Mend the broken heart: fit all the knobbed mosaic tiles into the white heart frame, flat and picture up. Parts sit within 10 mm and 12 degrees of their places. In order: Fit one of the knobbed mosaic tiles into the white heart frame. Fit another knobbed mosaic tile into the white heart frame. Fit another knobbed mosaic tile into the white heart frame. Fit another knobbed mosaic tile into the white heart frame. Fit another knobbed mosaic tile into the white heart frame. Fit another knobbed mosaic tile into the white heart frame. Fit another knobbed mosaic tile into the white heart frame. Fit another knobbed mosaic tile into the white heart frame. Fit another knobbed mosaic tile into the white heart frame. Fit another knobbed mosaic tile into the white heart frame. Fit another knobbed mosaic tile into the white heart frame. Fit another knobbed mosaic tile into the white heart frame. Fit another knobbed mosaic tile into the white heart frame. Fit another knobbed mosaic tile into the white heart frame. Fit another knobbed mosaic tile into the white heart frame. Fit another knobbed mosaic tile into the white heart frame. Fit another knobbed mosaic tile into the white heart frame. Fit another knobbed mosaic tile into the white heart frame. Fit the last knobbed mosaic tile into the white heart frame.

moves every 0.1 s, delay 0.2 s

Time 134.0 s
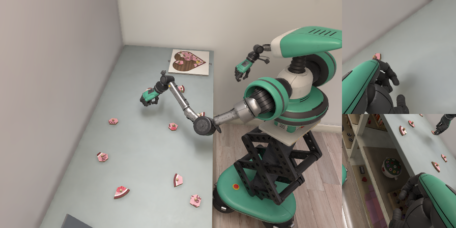C545 R611771599500600501415500447011t518529606i518565608m507544574r490540566l479540559e712715608 L463770540499600501600501504010t518471607i518435608m506456574r490460566l478461559e536743473

B498531546
B497539557
B497544565
B496546570
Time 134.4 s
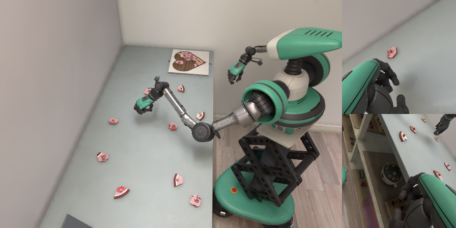C545 R591771588500600500422500438011t518529606i518565608m507544574r490540566l479540559e686715607 L451770512499600500599501515010t518471607i518435608m506456574r490460566l478461559e530743449

B496547572
B496547571
B496544567
B497540560
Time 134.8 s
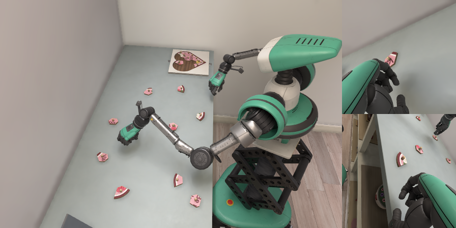C545 R558771559500600500437500422011t518529606i518565608m507544574r490540566l479540559e647715598 L437771456499600500593501536010t518471607i518435608m506456574r490460566l478461559e528743410

B498533550
B499525538
B499515524
B500506510
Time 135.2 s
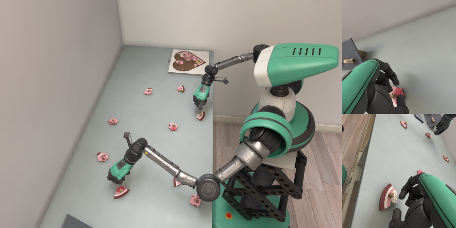C545 R539771533500600500450501414011t518529606i518565608m507544574r490540566l479540559e625715589 L435771412499600501587500550010t518471607i518435608m506456574r490460566l478461559e532743387

R502500503499500500500
hold
hold
hold
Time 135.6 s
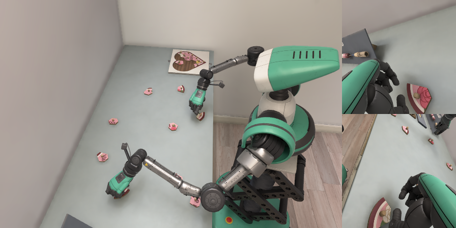C545 R534771526500600500454500411011t518529606i518565608m507544574r490540566l479540559e617715585 L437771401499600500584501554010t518471607i518435608m506456574r490460566l478461559e534743379

hold
hold
hold
R507510504 L500509508
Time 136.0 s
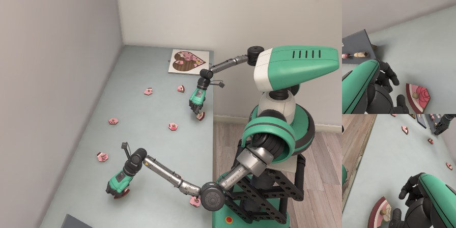C545 R534771526500600500454500411011t518529606i518565608m507544574r490540566l479540559e618715585 L437771401499600500584501554010t518471607i518435608m506456574r490460566l478461559e534743379

R512519506 L500518514
R509520504 L500520511
R503516501 L500516504
R500513500 L500513500
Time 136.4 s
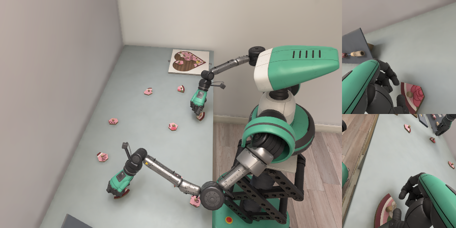C545 R537775528500600500454500411011t518529606i518565608m507544574r490540566l479540559e620716585 L437775404499600500584501554010t518471606i518435608m506456574r490460566l478461559e534744381

R500510500 L500510500
R500506500 L500507500
R500504500 L501504500
hold
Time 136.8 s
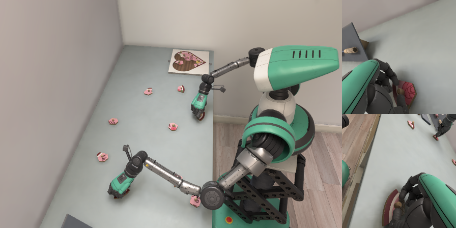C545 R538781528500600500454500411011t518529606i518565608m507544574r490540566l479540559e621717585 L436781405499600500584501554010t518471606i518435608m506456574r490460566l478461559e534746382

hold
Ri499500500
hold
Rt500502500i500497500 Lt500497500i500503500
Rt500505500i501495500 Lt500495500i500506500
R500499499500500499500 L499500500499500499500
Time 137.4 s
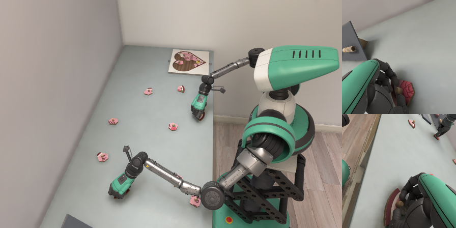C545 R538783528500600500454500411010t518529606i517565608m507544574r490540566l479540559e620718585 L437782405499600500584501554010t518471606i518435608m506456574r490460566l478461559e535747382

Ri501495500 Lt500497500i501506500
R500499499500500501500i500495500 L500499500501500501500i501506500
Rt499501500i500495500 L501499500501500501500t500501500i500501499
Rt500499500i500499499r500500499 Lt500500499i500502498m500500499r500500499
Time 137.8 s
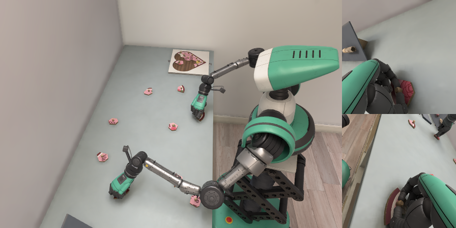C545 R538782528501600500454500411003t518534606i519559608m507544574r490540566l479540559e620718585 L436782405500600499584501554002t518466607i518442609m506456574r490460566l478461559e535746382

Rt500501499i500499498m500500497r500500497l500500498 L500500500t500499498m500500497r500500497l501500497
R500499501 L500499500t501497498i501504498
R500495501t500504499i500497499m500500497r500500497l500500497 L500494500t500497499m500500497r500500497
R500489500m500500497r500500497 L500489500m500500497r500500497l500500498
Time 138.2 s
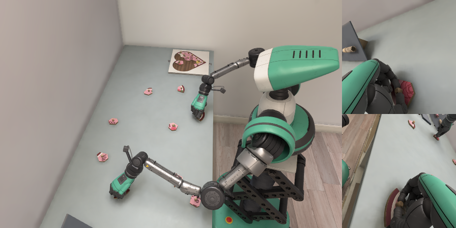C545 R538782528500600500454500411003t518533606i518558608m507544573r490540565l479540559e620718585 L436782405499600500584501554002t518467606i518443608m507456573r490460565l479461558e535746382

R500482500500502500500m500500497r500500497l501501498 L501482502500501500500i500503499m500500497
R498479503500506500500i501497499m500500497l501501498 L503478506500503500500m500500497r500499498l500499498
R492481508500514500500m500500497r500501498l500501498 L508481517500509500500r499499498
R486486513500524499500 L513486530500515500500
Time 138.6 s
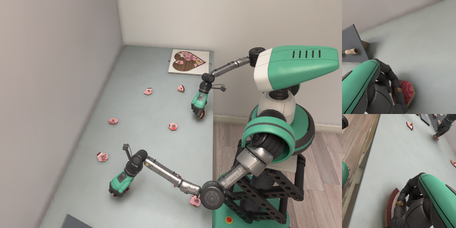C545 R537777528500600500451500413002t517534606i518557608m507544569r490540561l479540555e622716586 L437776406499600500585501553001t518466606i518443608m507456568r490460561l479461555e534745382

R479491519500535500500 L518492543500521500500
R475495522499543500500e502494501 L521496552500526500500e504504498
R474498523499546500500 L523499556500528500500
R473499524500546500500 L523500556500529500500
